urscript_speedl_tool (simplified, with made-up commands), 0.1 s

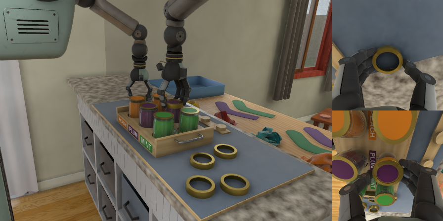R 35 279 883, 2 100 0, 74 -1 67, 65, tips 0 -41 144, 23 34 145, 0 42 146, -23 36 146. L -120 368 1230, 0 100 0, -99 0 -12, 66, tips 0 42 145, 23 -35 146, 0 -41 147, -23 -35 147. Camera 399, 1 34 94, 100 -4 0

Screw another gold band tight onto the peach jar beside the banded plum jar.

right: speedl(in_tool([-0.007, 0.001, -0.029, 0.00, 0.00, 0.00]), a=5)
right: rq_move(152)
right: set_thumb([0.000, -0.116, 0.034])
right: set_index([0.000, 0.050, 0.009])
right: set_middle([0.000, 0.071, 0.010])
right: set_ring([0.000, 0.060, 0.011])
left: speedl(in_tool([0.000, 0.000, 0.000, 0.00, 0.00, 0.00]), a=5)
left: rq_move(152)
left: set_thumb([0.000, 0.000, 0.000])
left: set_index([0.000, 0.000, 0.000])
left: set_middle([0.000, 0.000, 0.000])
left: set_ring([0.000, 0.000, 0.000])
